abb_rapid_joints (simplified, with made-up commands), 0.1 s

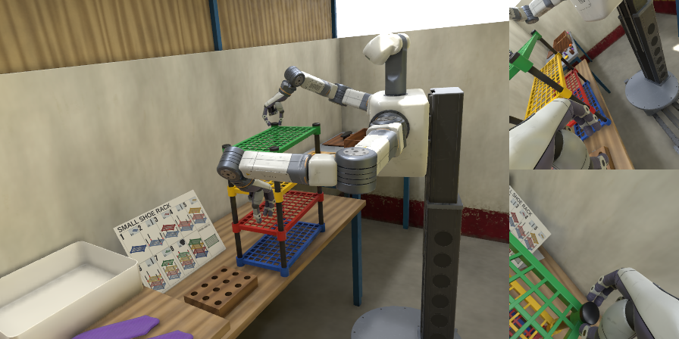R joints 97 50 -71 108 71 -92 54, 564 -210 510, 0 0 -100, 100 0 0, 33, tips 15 21 124, 24 69 125, 7 69 125, -10 40 62, -21 40 55. L joints 85 82 -83 87 126 -96 -95, 421 449 361, 0 0 -100, 22 97 0, 34, tips 15 -22 124, 24 -71 125, 6 -71 125, -10 -41 66, -21 -39 59. Torso joints 707. Base. Camera 50 1474 848, 33 -89 -30, -94 -32 -10
T_ROB_R: MoveAbsJ [96.9,50.2,-70.6,107.9,70.9,-91.5,54.2], v10, fine, tool0;
T_ROB_R: g_MoveTo 32.9;
T_ROB_R: Set_thumb [15.0,21.1,124.4];
T_ROB_R: Set_index [23.7,68.9,125.2];
T_ROB_R: Set_middle [6.7,69.0,125.4];
T_ROB_R: Set_ring [-9.6,40.4,61.9];
T_ROB_R: Set_little [-21.4,40.1,55.2];
T_ROB_L: MoveAbsJ [84.9,81.9,-82.7,87.4,126.2,-96.1,-94.9], v10, fine, tool0;
T_ROB_L: g_MoveTo 34.1;
T_ROB_L: Set_thumb [14.7,-22.2,124.3];
T_ROB_L: Set_index [23.8,-71.4,125.4];
T_ROB_L: Set_middle [5.9,-71.3,124.9];
T_ROB_L: Set_ring [-9.6,-40.5,65.9];
T_ROB_L: Set_little [-21.4,-39.3,59.3];
Set_torso [706.5];
Set_base [0.0,0.0,0.0];

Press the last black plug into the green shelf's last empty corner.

T_ROB_R: MoveAbsJ [100.5,49.5,-70.5,106.2,73.5,-93.5,53.2], v150, fine, tool0;
T_ROB_R: g_MoveTo 61.3;
T_ROB_R: Set_thumb [15.0,7.7,124.4];
T_ROB_R: Set_index [23.7,83.9,125.2];
T_ROB_R: Set_middle [6.7,85.5,125.4];
T_ROB_R: Set_ring [-9.6,40.4,63.3];
T_ROB_R: Set_little [-20.9,39.6,57.0];
T_ROB_L: Set_thumb [14.8,-22.3,124.3];
T_ROB_L: Set_middle [5.8,-71.9,125.0];
T_ROB_L: Set_ring [-9.6,-40.6,65.9];
T_ROB_L: Set_little [-21.2,-39.4,59.3];
